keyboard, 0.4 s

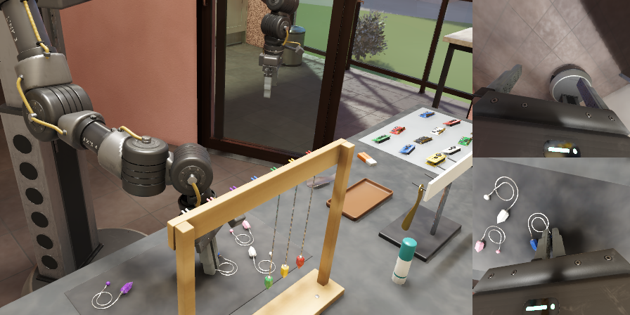R -25 595 627, 18 98 -8, -41 0 -91, 6. L 138 529 1418, 0 100 0, -26 0 -97, 110. Base. Camera 609, 2 49 87, 100 -4 0

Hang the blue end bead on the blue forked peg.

R> d1 r51 w10 k3 e2 l3 x6
